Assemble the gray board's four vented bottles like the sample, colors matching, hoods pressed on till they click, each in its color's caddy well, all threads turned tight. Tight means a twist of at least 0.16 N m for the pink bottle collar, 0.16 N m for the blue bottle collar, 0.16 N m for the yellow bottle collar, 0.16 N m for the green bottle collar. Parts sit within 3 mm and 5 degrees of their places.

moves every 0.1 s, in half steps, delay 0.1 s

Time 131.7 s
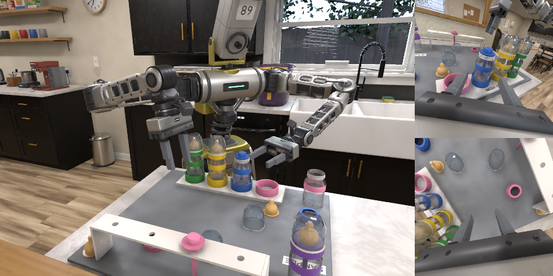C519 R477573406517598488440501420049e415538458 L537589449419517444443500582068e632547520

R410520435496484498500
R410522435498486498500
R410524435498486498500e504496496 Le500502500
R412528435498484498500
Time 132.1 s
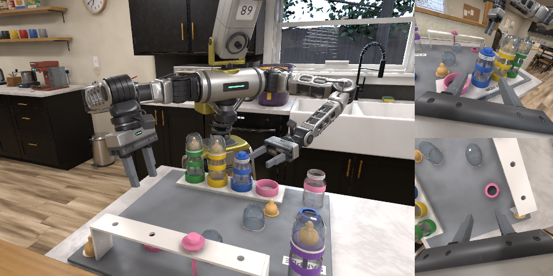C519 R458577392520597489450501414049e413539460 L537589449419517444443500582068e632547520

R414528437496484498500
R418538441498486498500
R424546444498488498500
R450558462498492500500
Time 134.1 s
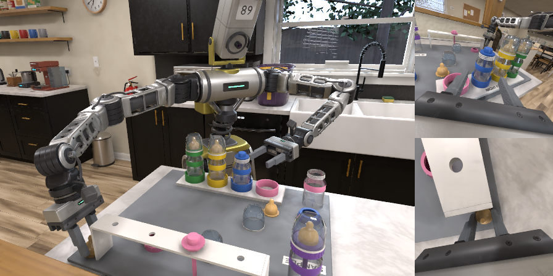C519 R432608375524597491463500407032e422546451 L537589449419517444443500582068e632547520

hold
R500500500500500500496
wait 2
R500468500
R500432500
R500404500
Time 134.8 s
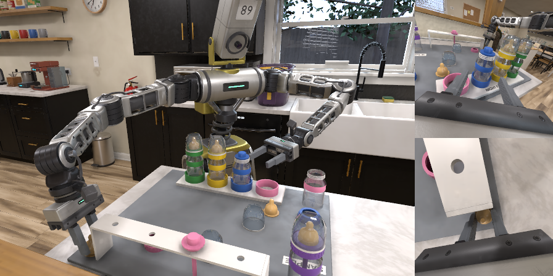C519 R432606375524597491463500407032e422545451 L537589449419517444443500582068e632547520

R506398504500498500500
R526406518500494500500
R548424534500490500500
R572446548500484500500
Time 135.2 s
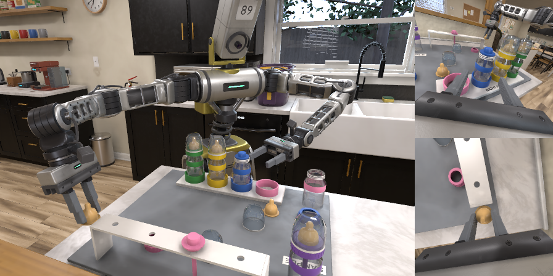C519 R434585376524597491465500406032e420540453 L537589449419517444443500582068e632547520

R584466561500482500500
R590478565502480500500
R592482567502480498500
R594484567502480498500e494492508 Le500502500
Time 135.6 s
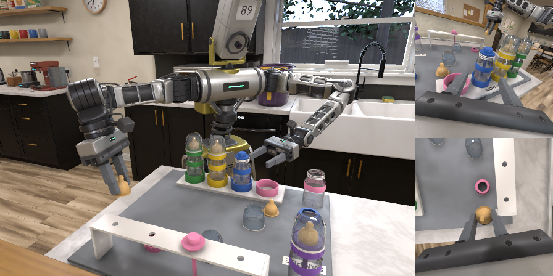C519 R451576388524597494477499403032e414539458 L537589449419517444443500582068e632547520

R592486567502480498500
R594488565502478498500
R594490567502478500500
R594492567500480500500
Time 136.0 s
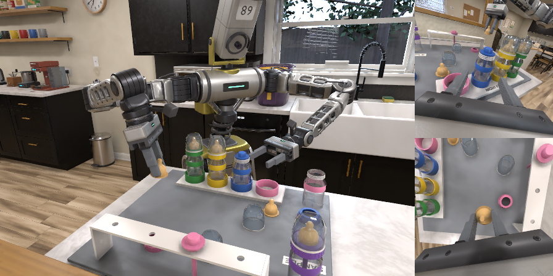C519 R471573402525597498492500400032e414537459 L537589449419517444443500582068e632547520

R592492567500480498500
R592492565502480498500
R592494565502480500500e536488468
R592496565500480500500
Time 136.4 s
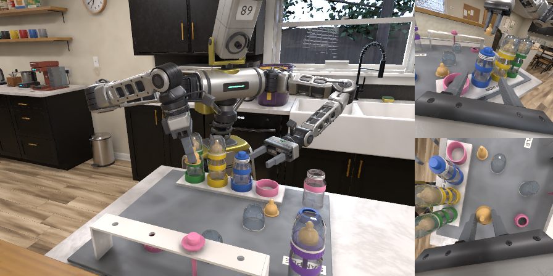C519 R490571416525597502507500400032e419537454 L537589449419517444443500582068e632547520

R592496567500480498500
R592500567502480498500
R590504565500480500500
R578510557500482500500
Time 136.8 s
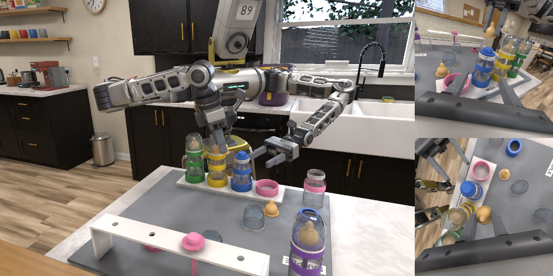C519 R510570430525597506522500402032e429535446 L537589449419517444443500582068e632547520

R562514544500486498500
R534510524502492498500
R510504508
R500500500500500500500
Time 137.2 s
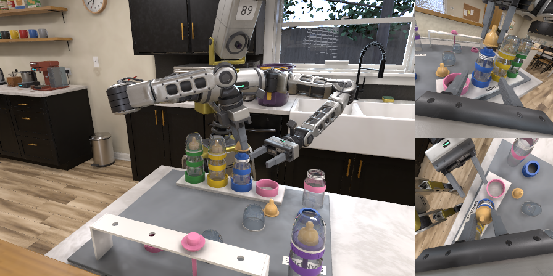C519 R524573440524597508532500405032e440535440 L537589449419517444443500582068e632547520

hold
hold
R500510498
R500522498498500500500
R498528498
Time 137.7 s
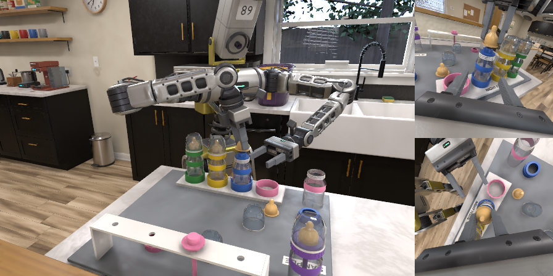C519 R524573440524597508532500405032e440535440 L537589449419517444443500582068e632547520

R500524500500500498514e492502504
R500514500e498500502
R500502500500500500500
hold
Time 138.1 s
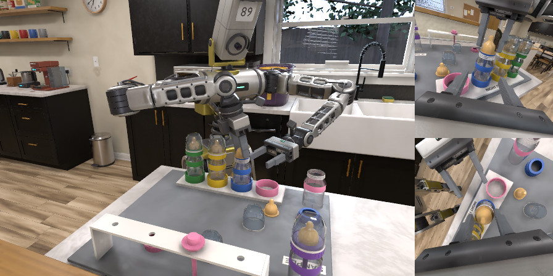C519 R524578440525597508532500405046e439537440 L537589449419517444443500582068e632548520

hold
hold
R502472498
R506442492500498502525
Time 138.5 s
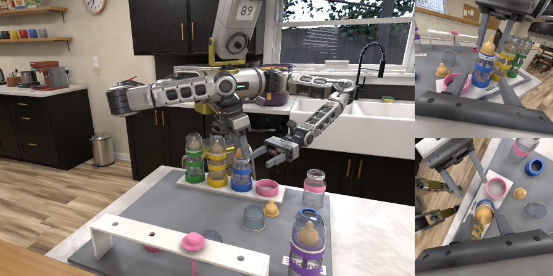C519 R523578440525597508532500405046e439537440 L537589449419517444443500582068e632548520

R522428480498492504500
R540436464496484506500
R554470448496478510500
R564508440496476512500
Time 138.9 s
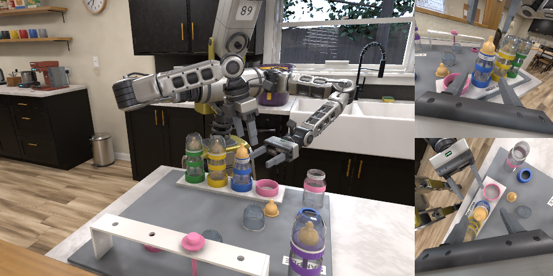C519 R528565435522597508537499407071e447531438 L537589449419517444443501582068e632548520

R564536438494476510500
R562552440492478510500
R558560442492478510500e578512497
R556566444494478508500e578514501
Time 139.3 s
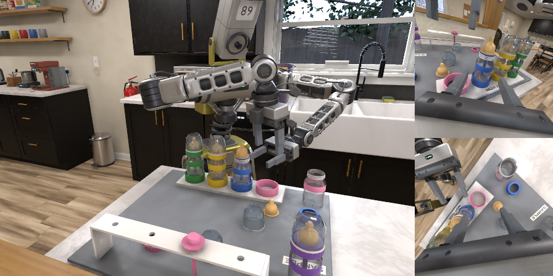C519 R541570422512599507553500415071e466531434 L537589449419517444443500582068e632548520

R554568444492480506500
R552572446492480508500
R552574448492480508500
R550574450492482506500
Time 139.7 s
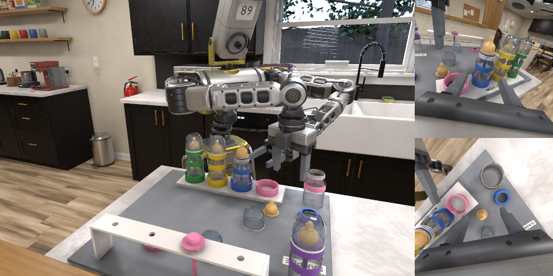C519 R553584411505600505566501425071e484535435 L537589449419517444443500582068e632548520

R544566456492484504500
R534554466492486504500
R520532480
hold
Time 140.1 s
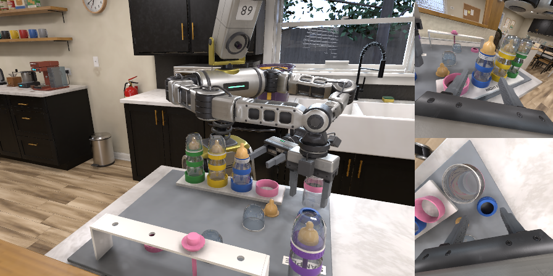C519 R562598402500600501574501433071e502541441 L537589449419517444443500582068e632548520

hold
hold
hold
hold
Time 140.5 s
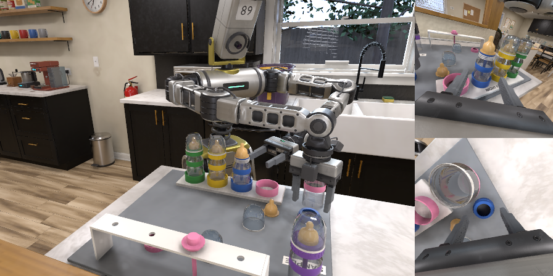C519 R563599401500600499575500434071e504542442 L537589449419517444443500582068e632547520

R500520500
R500540500502500500500
R500550502
R500544500
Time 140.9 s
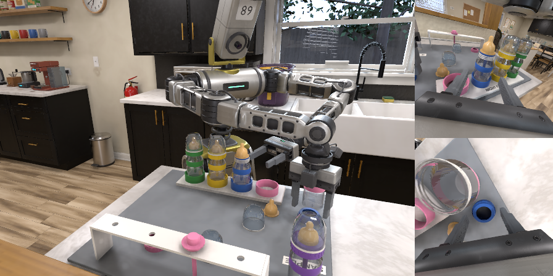C519 R563604401500600500575500434071e504544443 L537589449419517444443500582068e632547520

R500528500
hold
hold
R500500500500498498478
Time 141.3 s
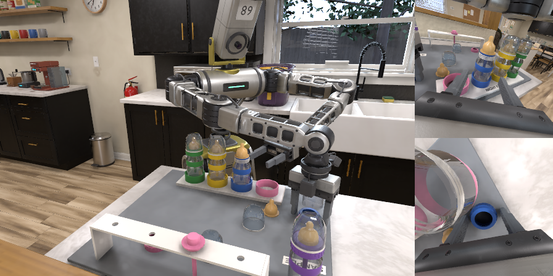C519 R563609401500600500575500434071e505547443 L537589449419517444443500582068e632547520

R500500500
R500500500500500500500
hold
hold
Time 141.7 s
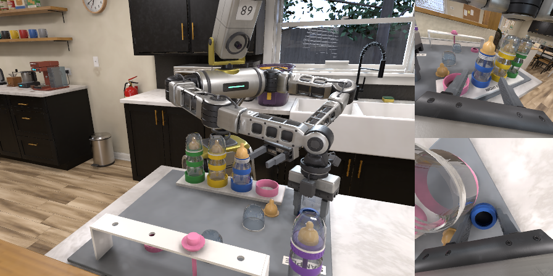C519 R563609401500600500575500434055e505547443 L537589449419517444443500582068e632547520

R500500500500500500492
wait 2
R496470504500496500500 L476506484
R490438508500488500500 L450510468502500500500
R476414520500470500500 L436512458
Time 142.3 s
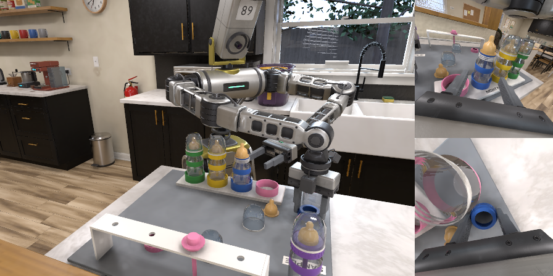C519 R563605402500600500577500436055e504546442 L534590447419517444443500582068e631549519

R462404534502450500500 L438512458e456554462
R452404546500434500500 L448512464e458534462
R444410554500424500500 L458510470e464506462
R436420560502414502500 L476506482
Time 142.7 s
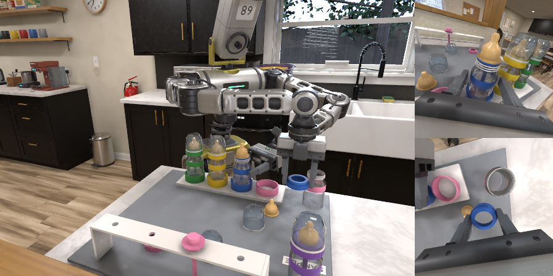C519 R554586409501600499595499470055e489536437 L521592438419518444444500583068e622559510

R432424562502408502500 L492502494500498500482
R430434566502404502500
R430442568502402500500
R428452568502402500500 L502500500
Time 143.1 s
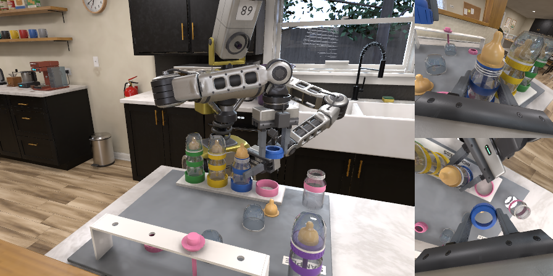C519 R540570423501600500593500537055e472529435 L519593437419517444443500582054e619559507

R430466568500404502500 L502500500500500500495
R436498562500410502500
R444530554502422500500e442518508
R466554532502452500500
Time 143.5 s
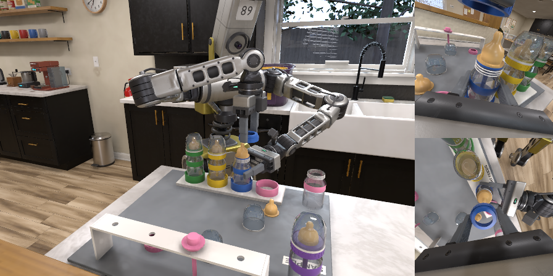C519 R526566436501600499549500587055e457529436 L519593437419517444443500582054e620559507

R488560512
R500540502
R500516500
R500502500500500500500
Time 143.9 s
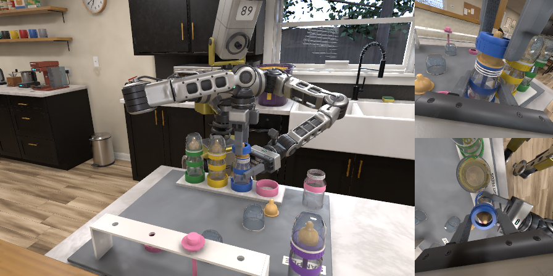C519 R523576439501600500537500593055e452534436 L519593437419518444443500582054e620559507

hold
R502502500
R504512500
R506522502
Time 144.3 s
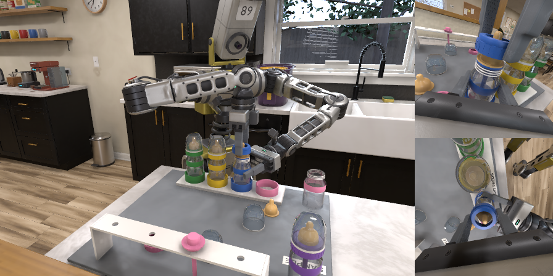C519 R523576439501600500537500593055e452534436 L519593437419518444443500582054e620559507

R504522502
R502514502
R498506502
hold
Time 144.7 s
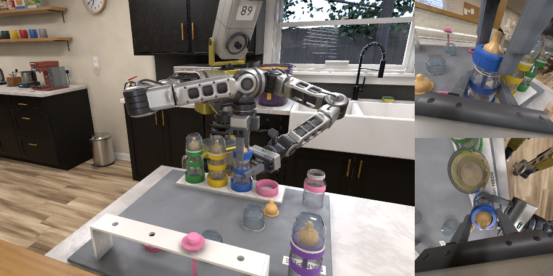C519 R524580440500600500537500593055e452536436 L519593437419518444443500582054e620559507

R500500498
R502500496
R502502498
R502502502
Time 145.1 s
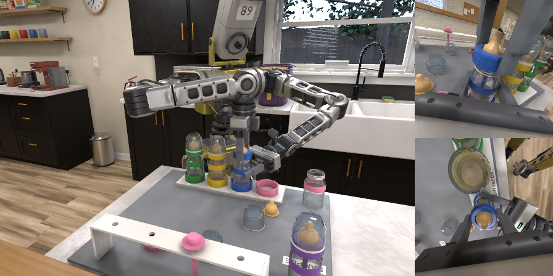C519 R524580439501600500537500593055e452536436 L519593437419518444443500582054e620559507

R500506502
R500510500
R498508500
hold
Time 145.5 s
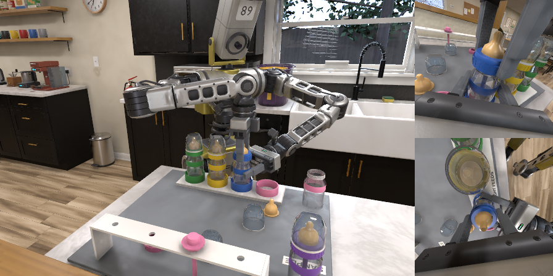C519 R524581440501600500537500593055e452536436 L519593437419518444443500582054e620559507

hold
R500504500500544502500
R500504500502586502500
R500504500502604500500
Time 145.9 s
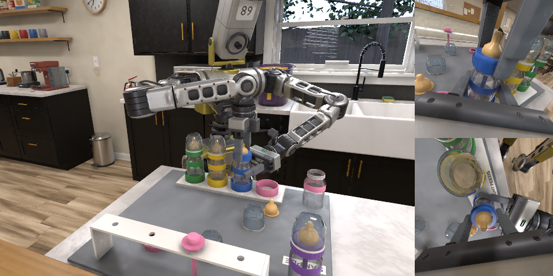C519 R524581440500600500555500583055e452536436 L519593437419517444443500582054e620559507

R498504500500608500500e494490502
R500504500500608500500
R500504500502608500500
R500504500502608500500
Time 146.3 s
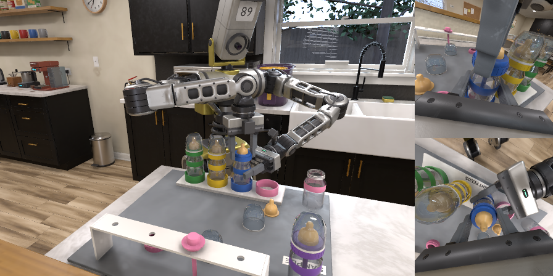C519 R524582439500600500598500521055e452535436 L519593437419518444443500582054e620559507

R500506502502608500500
R500506502502608500500
R502506500502608500500
R502506500500606498500
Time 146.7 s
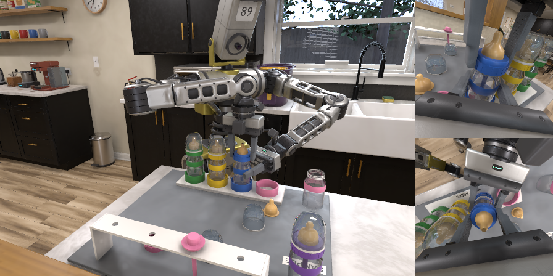C519 R523582439500600500584500445055e452535436 L519593437419518444443500582054e620559507

R502506500500606498500e500494500
R502506500500608498500
R502506500500608498500
R502506500500608500500e496492502
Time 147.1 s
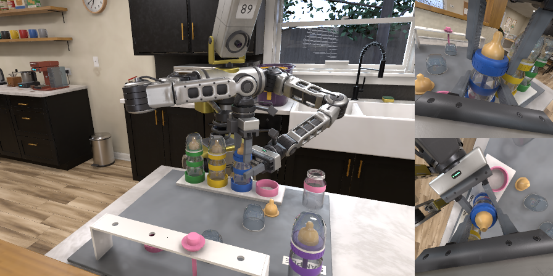C519 R523582440500600500521500402055e452533436 L520593437419518444443500582054e619558507

R502506500502608500500
R502506500500608498500
R502506498500608498500
R502506498500608500500
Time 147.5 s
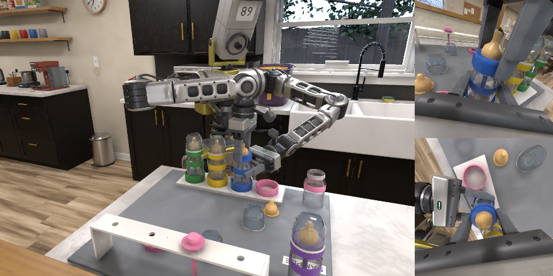C519 R523582440500600500445500416055e452532436 L520593437419518444443500582054e620559507

R502506498500608500500
R500506498500606500500 L498500500
R500506498500606498500
R500506498500608498500e494490502
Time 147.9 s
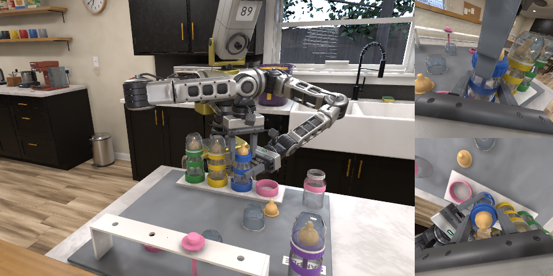C519 R524582440500600500402500479055e452532436 L520593437419518444443500582054e620559507

R500506498500608500500
R500506498500608500500
R500506498500608500500
R500506498500608498500
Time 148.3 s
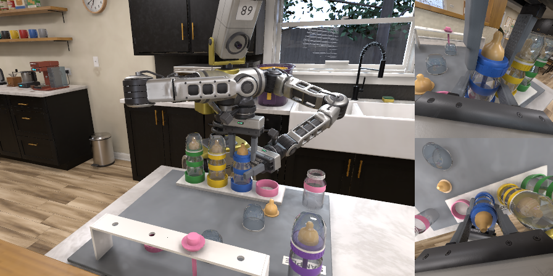C519 R524582440500600500416500555055e452530437 L520593437419518444443500582054e620559507

R500506498500600500510
R500506498500564500508
hold
R500500500500504498500
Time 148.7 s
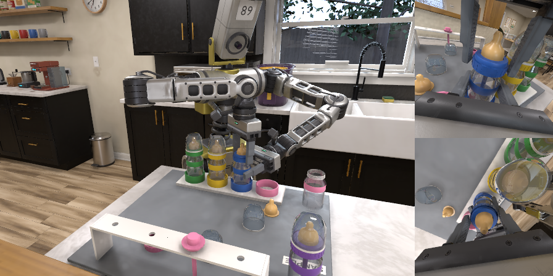C519 R524583439500600500459500591063e452529437 L519593437419518444443500582054e620559507

hold
hold
R500500500500458500500
R500500500500414500500e500498500
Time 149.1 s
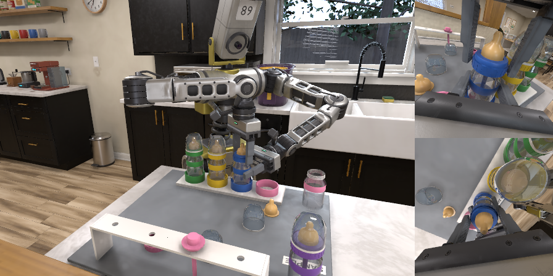C519 R524583439500600500457500590063e451530437 L519593437419518444443500582054e620559507

R500500500500398500500
R500498500500396500500
R500500500500396500500
R500500500500396500500
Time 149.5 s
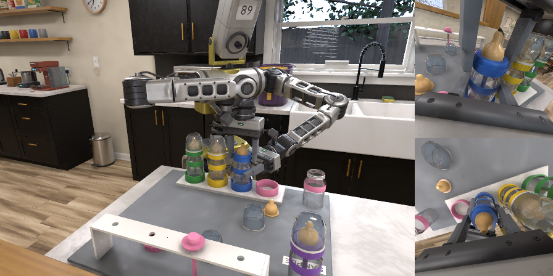C519 R524583440500600500407500537063e452530437 L519593437419517444443500582054e619559507

R498500500500396500500
R500498500500396498500
R500500500500396498500e500502500
R500500500498396500500
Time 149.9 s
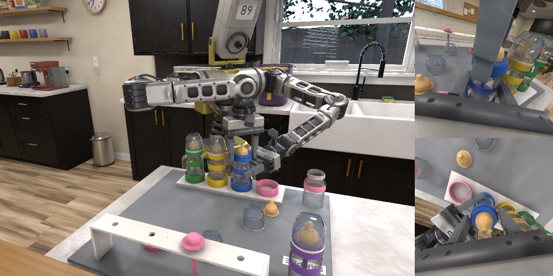C519 R524583440500600501408501462063e451532436 L519593437419518444443500582054e619559507

R500500500498396500500
R500500500500396500500
R500500500500396500500
R500500500500396500500
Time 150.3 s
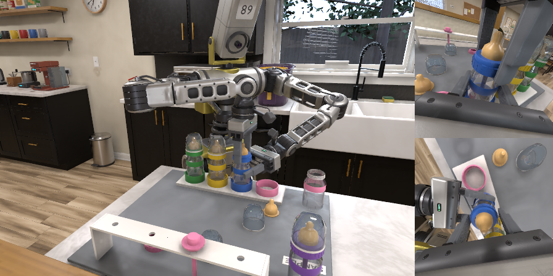C519 R524583440500600500460500408063e452533436 L519593437419518444443500582054e619559507

R500500500500396500500e502502500
R500500500500396500500
R500500500500396500500
R500500500500396500500
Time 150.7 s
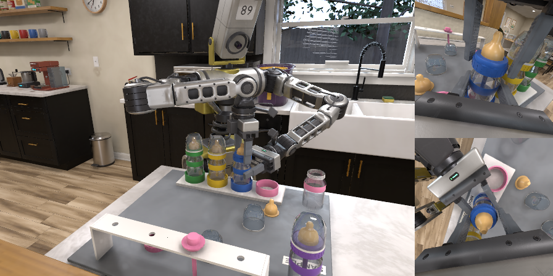C519 R524583440500600500535500406063e452534436 L519593437419518444443500582054e619559507

R500500500500396500500e498500500
R500498500500396500500
R500498500500396500500
R500500500500396500500
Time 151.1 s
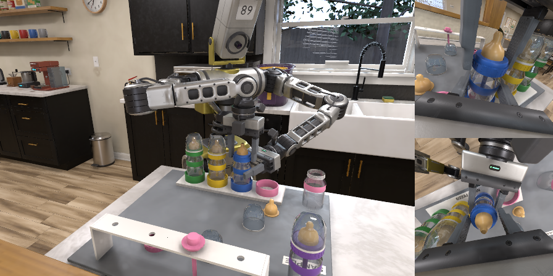C519 R524582440500600500591500457063e452535436 L519593437419517444443500582054e619559507

R500500500500396500500
R500500500500404500486
R500500500500440500500
R500500500500476500500
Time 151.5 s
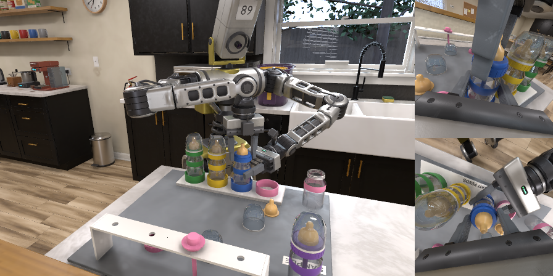C519 R524582440500600500596500527055e452536436 L519593437419518444443500582054e619559507

hold
R500500500500508500500
R500502500500544500492e500494500
R500504500500582500500
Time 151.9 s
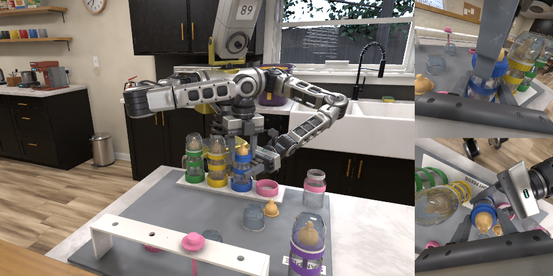C519 R524582440500600500597500526055e452536436 L519593437419517444443500582054e619559507

R500504500500602500500
R500504500500606500500e496492502
R502504500502604500500
R502504500502604500500
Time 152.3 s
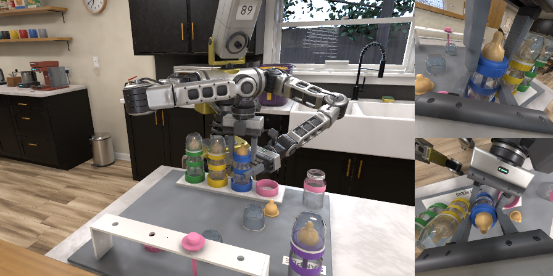C519 R523583440500600500589500454055e452535436 L519593437419518444443500582054e619559507

R500504500500606500500
R500504500500606498500
R500504500500606498500
R502504500502604500500
